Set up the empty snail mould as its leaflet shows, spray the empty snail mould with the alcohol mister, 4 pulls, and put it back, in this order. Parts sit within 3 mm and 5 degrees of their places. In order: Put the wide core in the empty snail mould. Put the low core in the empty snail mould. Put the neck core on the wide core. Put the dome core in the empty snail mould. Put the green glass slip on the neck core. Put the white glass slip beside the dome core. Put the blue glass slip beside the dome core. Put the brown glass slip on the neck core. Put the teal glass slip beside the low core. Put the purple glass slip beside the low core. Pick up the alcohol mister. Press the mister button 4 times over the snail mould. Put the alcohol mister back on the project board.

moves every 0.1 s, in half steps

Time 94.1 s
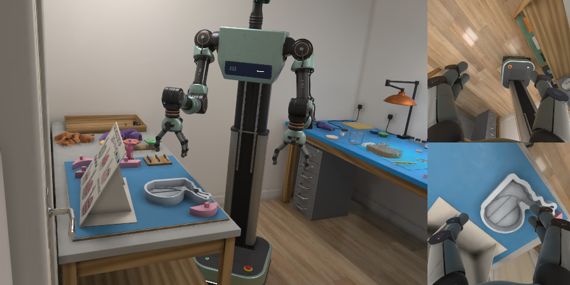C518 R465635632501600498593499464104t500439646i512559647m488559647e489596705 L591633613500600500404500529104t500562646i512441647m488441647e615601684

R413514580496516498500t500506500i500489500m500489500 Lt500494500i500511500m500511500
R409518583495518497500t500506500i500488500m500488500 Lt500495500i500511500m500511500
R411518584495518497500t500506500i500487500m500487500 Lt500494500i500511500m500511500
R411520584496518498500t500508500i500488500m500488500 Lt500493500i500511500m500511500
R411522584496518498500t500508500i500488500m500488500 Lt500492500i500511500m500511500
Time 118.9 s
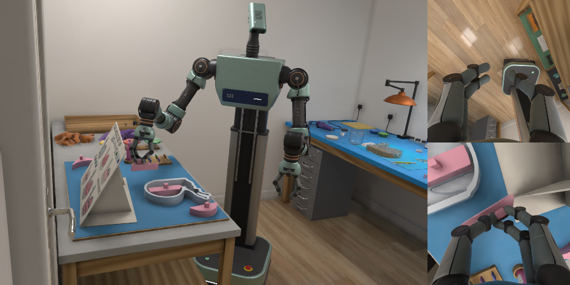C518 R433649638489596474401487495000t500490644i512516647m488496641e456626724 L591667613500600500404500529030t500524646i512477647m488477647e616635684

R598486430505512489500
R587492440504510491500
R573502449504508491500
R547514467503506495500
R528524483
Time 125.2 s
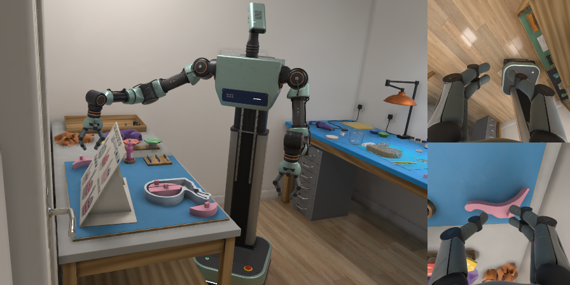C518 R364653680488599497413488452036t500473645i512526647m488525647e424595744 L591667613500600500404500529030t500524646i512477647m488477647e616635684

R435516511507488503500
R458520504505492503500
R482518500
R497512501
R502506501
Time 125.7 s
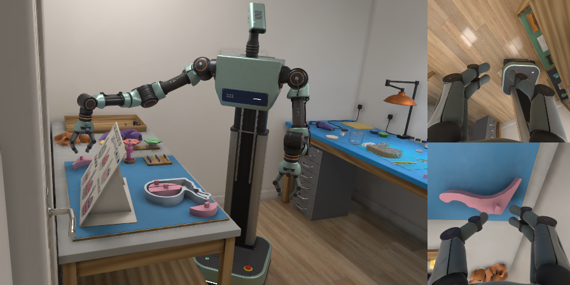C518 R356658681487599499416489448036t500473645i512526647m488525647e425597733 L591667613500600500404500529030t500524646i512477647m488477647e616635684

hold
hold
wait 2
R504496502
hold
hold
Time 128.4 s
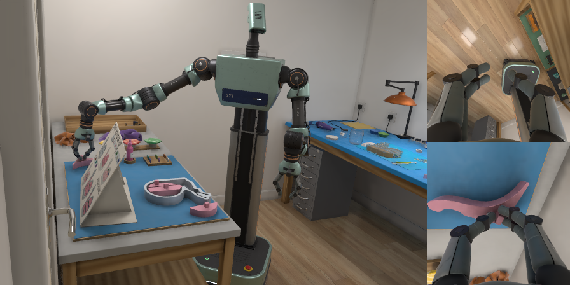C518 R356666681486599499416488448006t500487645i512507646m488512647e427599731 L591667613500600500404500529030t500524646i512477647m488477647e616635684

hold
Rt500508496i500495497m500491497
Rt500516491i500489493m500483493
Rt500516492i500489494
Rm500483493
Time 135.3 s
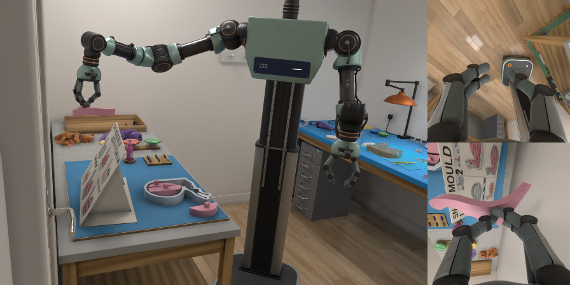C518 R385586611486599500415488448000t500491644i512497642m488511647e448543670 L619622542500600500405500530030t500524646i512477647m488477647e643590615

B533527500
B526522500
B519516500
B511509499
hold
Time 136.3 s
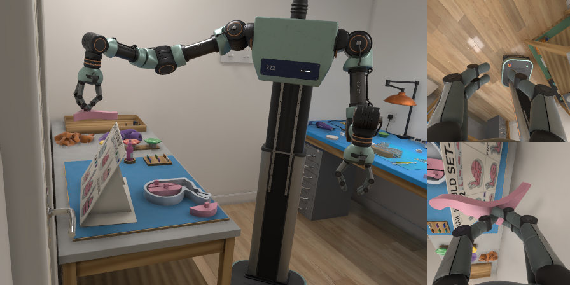C518 R389586599486599500415488449000t500491644i512497642m488511647e454543654 L623622529500600500405500530030t500524646i512477647m488477647e649590600

hold
hold
hold
hold
R518496500500502500500
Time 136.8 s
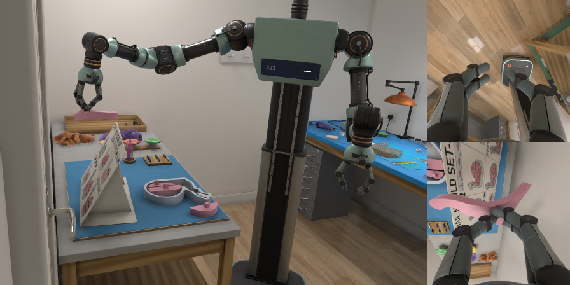C518 R390586599486599500415488449000t500491644i512497642m488511647e454543654 L623622529500600500405500530030t500524646i512477647m488477647e649590600

R538494496500506500500m500474486
R563492495502512501500
R585492494502516501500
R607496494502520501500
R620502495502524501500
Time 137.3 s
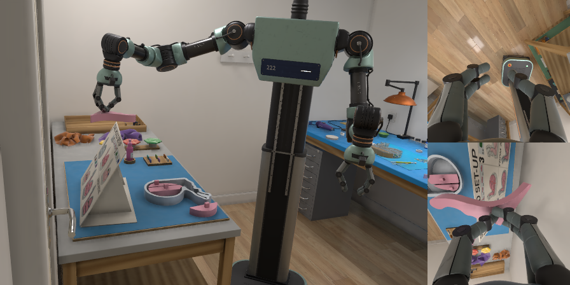C518 R411586597484599503409487461000t500491644i512497642m488511647e454542664 L623622529500600500405500530030t500524646i512477647m488477647e649590600

R625510498502526501500
R623520502500528500500
R623528508500532500500
R620536513500532500500
R616544518498534499500
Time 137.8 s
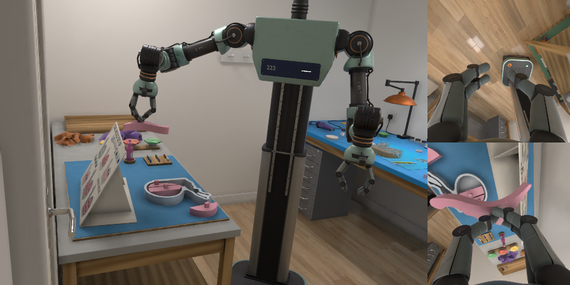C518 R443594598484598508402485487000t500491644i512497642m488511647e456544672 L623622529500600500405500530030t500524646i512477647m488477647e649590600

R609550523498534499500
R602558531498534499500
R599566539497536501500
R587570544497538501500
R579576549498538499500
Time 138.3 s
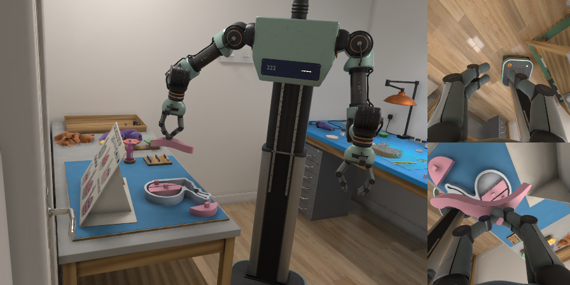C518 R469612607487599511403485521000t500491644i512497642m488511647e468561679 L623622529500600500405500530030t500524646i512477647m488477647e649590600

R571584556499538497500
R557588561496538498500
R539592566496538498500
R522590564499536497500
R513590557499532497500
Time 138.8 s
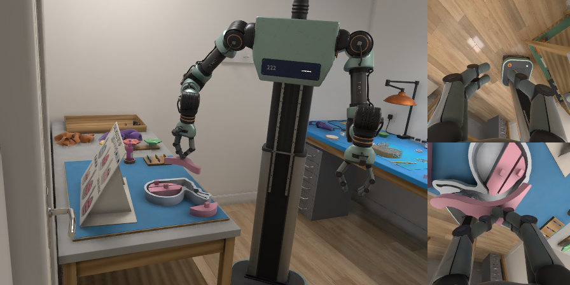C518 R480637623493599513416487553000t500491644i512497642m488511647e484569694 L624622529500600500405500530030t500524646i512477647m488477647e649590599

R504584546498524499500
R500566531498514499500
R500550518498508499500t500518491
R502532505
R501518503
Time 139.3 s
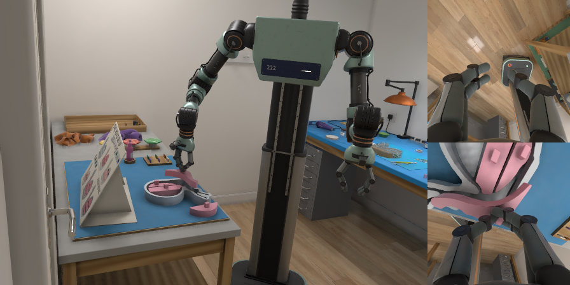C518 R481652629495599513422488562000t500491645i512496642m488510647e493572698 L623622529500600500405500530030t500524646i512477647m488477647e649590599

R502506501
hold
hold
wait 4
R499498502
hold
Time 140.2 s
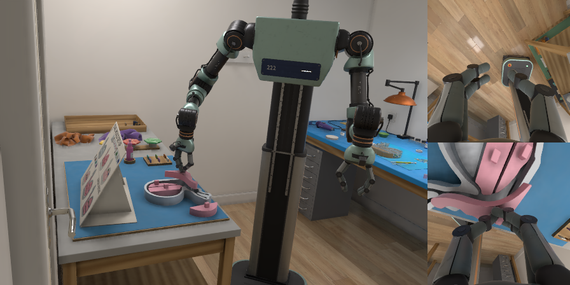C518 R480653629495599512422488561000t500491645i512496642m488510647e493573698 L623622529500600500405500530030t500524646i512477647m488477647e649590599

hold
hold
R500502500498498499500
R500506500496496498500
R497512501495494497500
R497518501495494497500
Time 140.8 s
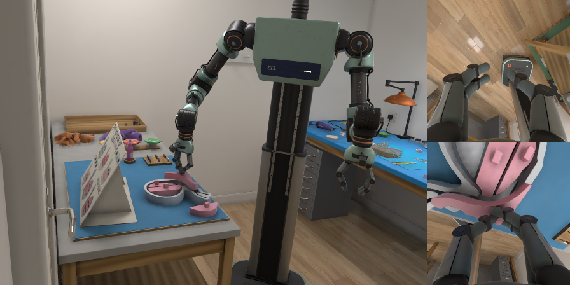C518 R480655629495599510420490560000t500491645i512496642m488510647e493572698 L623622529500600500405500530030t500524646i512477647m488477647e649590599

R499528502495496497500
R502538501
R502536501
R502526501
R502518501
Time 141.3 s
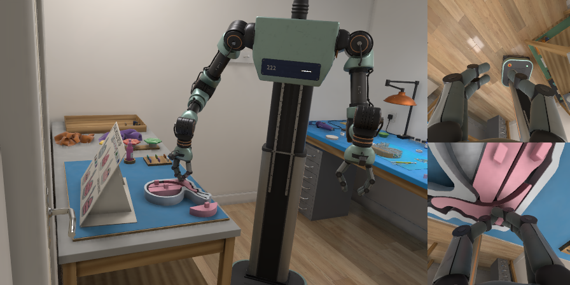C518 R479664629497600508419492558000t500490645i512496642m488510647e498576696 L624622529500600500405500530030t500524646i512477647m488477647e649590599

R502510501
hold
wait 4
R501502503t500510496i500495498m500486494
Rt500499500i500499500m500499500
Rt500498500i500501500m500501500
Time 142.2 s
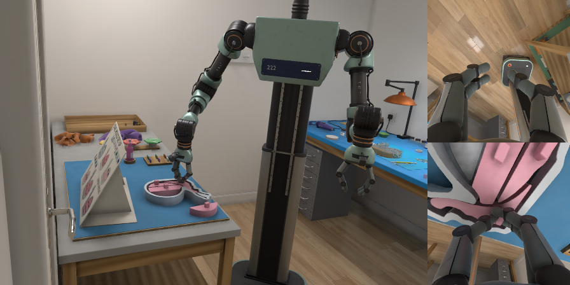C518 R480665629496600508419492558000t500490645i512497643m488511647e499577696 L624622529500600500405500530030t500524646i512477647m488477647e649590599

Rt500497500i500503500m500502500
Rt500497500i500504500m500503500
Rt500493500i500515501m500507499
R501492503t500483500i500522502m500516499
R501486503t500481500i500531502m500512499
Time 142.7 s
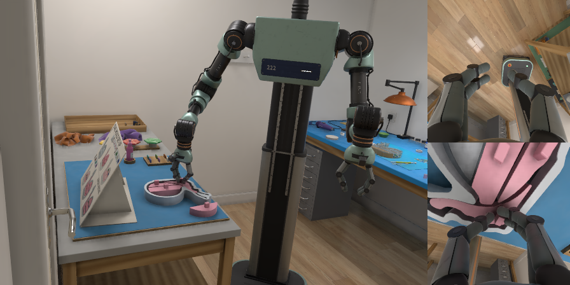C518 R480665629496600508419493558010t500484645i512505643m488517647e499577696 L623622529500600500405500530030t500524646i512477647m488477647e649590599

R502474501t500490500i500520502m500507500
R503464499500498500500t500499500i500508502
R505458494501490498500
R508458488499482497500
R514464476497468496500
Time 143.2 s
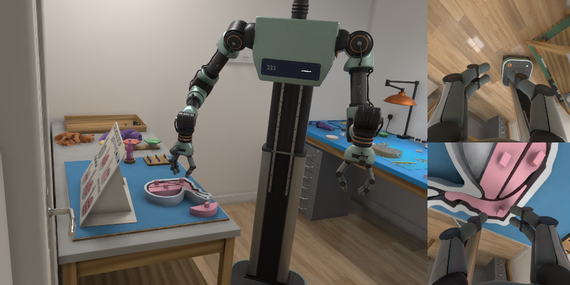C518 R480656627497600507415493553038t500472645i512527646m488526646e494573697 L623622529500600500405500530030t500524646i512477647m488477647e649590599

R521474466498454495500
R525482457496446494500
R530488452496440494500
R530492452495438496500
R531492450494436495500
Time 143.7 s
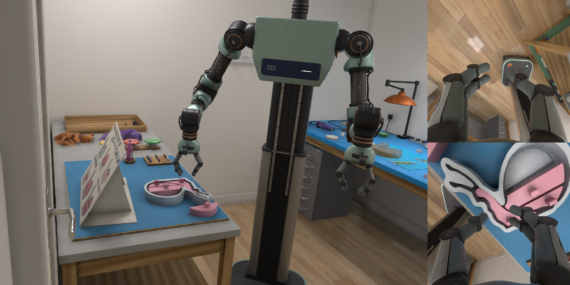C518 R487652615499600503400499504037t500472645i512526646m488526646e501580691 L624622529500600500405500530030t500524646i512477647m488477647e649590599

R528492451494436495500
R529494449495436497500
R530496452495436497500
R530496452492436498500
R528498451492436498500
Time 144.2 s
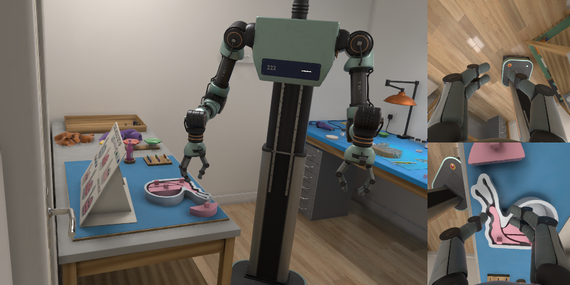C518 R494651601502600498415500447037t500472645i512526646m488526646e512588680 L624622529500600500405500530030t500524646i512477647m488477647e649590599

R528500451492436498500
R528500451493438501500
R528500451492436503500
R527502453490436502500
R528504451490436502500
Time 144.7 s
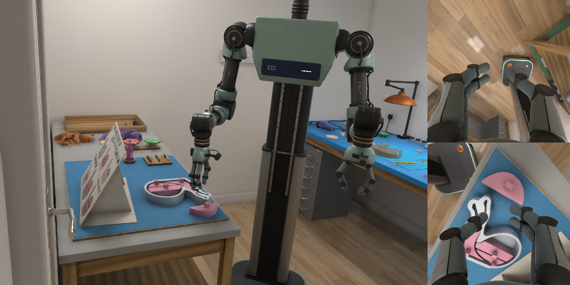C518 R502651587504600492460495408037t500472645i512526646m488526646e522592668 L624622529500600500405500530030t500524646i512477647m488477647e649590599

R526508455492442503500
R523514462492450503500
R518520471493460501500
R510522483496474500500
R506518492497488501500
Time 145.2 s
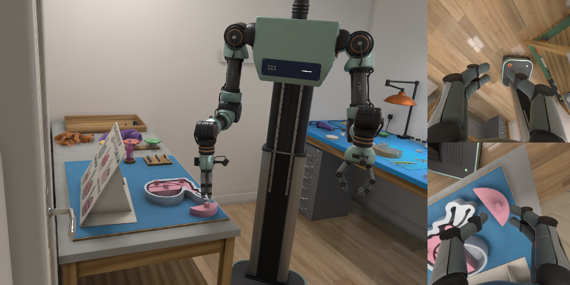C518 R507656577507599489501489401037t500472645i512526646m488526646e527593660 L624622529500600500405500530030t500524646i512477647m488477647e649590600

R503512499
R501506503
hold
hold
hold
R499498502500498500500
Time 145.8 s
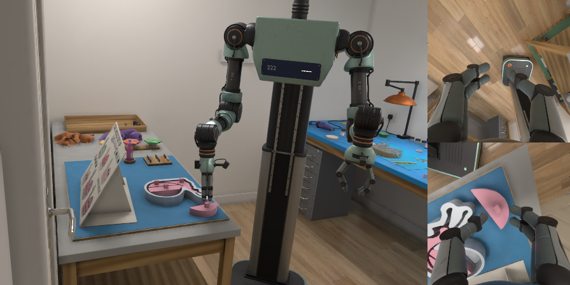C518 R508658577507599488502488401037t500472645i512526646m488526646e528593659 L624622529500600500405500530030t500524646i512477647m488477647e649590600

hold
hold
hold
R499506502t500504500i500495500m500495500
R499516502
